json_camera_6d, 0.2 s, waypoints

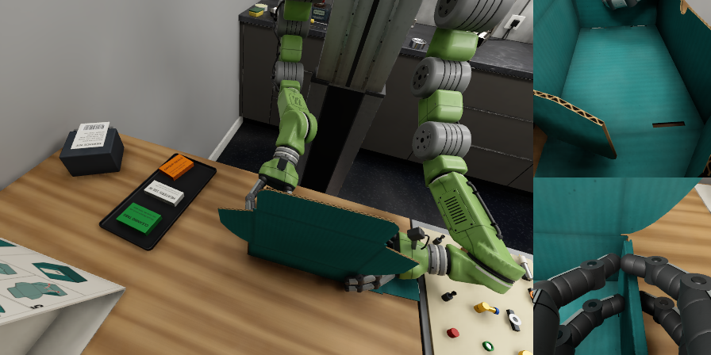R -14 100 559, -36 89 -26, -93 -37 5, 0, tips 19 -8 146, 18 6 144, -18 16 146, -18 -5 141. L 193 163 576, -92 -2 40, 32 -65 69, 126, tips 18 86 139, 18 -87 138, -18 -84 140, -18 84 140. Base. Camera 1427, 9 -68 -73
{"right": {"position": [-0.014, 0.100, 0.559], "rotation": [0.053, -0.262, -0.964, -0.930, -0.366, 0.048], "gripper": 0.000, "thumb": [0.019, -0.008, 0.146], "index": [0.018, 0.006, 0.144], "middle": [-0.018, 0.016, 0.146], "ring": [-0.018, -0.005, 0.141]}, "left": {"position": [0.193, 0.163, 0.576], "rotation": [-0.244, -0.761, -0.601, 0.318, -0.649, 0.691], "gripper": 0.126, "thumb": [0.018, 0.086, 0.139], "index": [0.018, -0.087, 0.138], "middle": [-0.018, -0.084, 0.140], "ring": [-0.018, 0.084, 0.140]}, "base": [0.000, 0.000, 0.000]}

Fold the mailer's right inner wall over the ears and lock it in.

{"right": {"position": [-0.014, 0.110, 0.570], "rotation": [0.063, -0.221, -0.973, -0.925, -0.378, 0.026], "gripper": 0.000, "thumb": [0.019, -0.007, 0.145], "index": [0.018, 0.008, 0.145], "middle": [-0.018, 0.005, 0.141], "ring": [-0.018, 0.003, 0.137]}, "left": {"position": [0.192, 0.164, 0.575], "rotation": [-0.243, -0.762, -0.600, 0.316, -0.647, 0.694], "gripper": 0.126, "thumb": [0.018, 0.084, 0.140], "index": [0.018, -0.085, 0.139], "middle": [-0.018, -0.085, 0.139], "ring": [-0.018, 0.082, 0.142]}, "base": [0.000, 0.000, 0.000]}
